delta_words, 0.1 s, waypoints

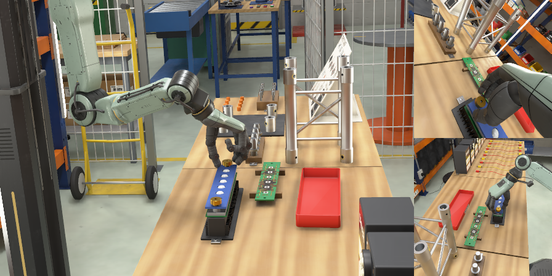R 20 633 1820, 0 100 0, 92 0 38, 39, tips 19 27 149, 30 85 150, 8 85 150, -13 48 79. Camera 736, -2 30 95, 100 6 0

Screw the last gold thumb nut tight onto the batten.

R away 1 close 5t500504500i500495500m500496500r500500500
